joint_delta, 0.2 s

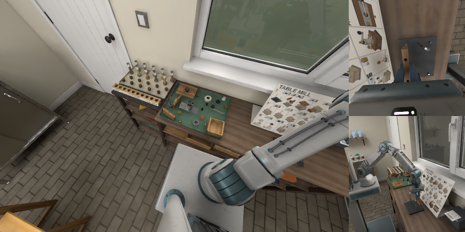R joints 39 50 -15 86 16 46 32, 442 -444 87, 0 0 -100, -100 5 0, 13. Torso joints 540. Base. Camera -14 173 754, 47 18 -87, 35 -94 0

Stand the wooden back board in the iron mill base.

R517520500465500512490487 B500500500
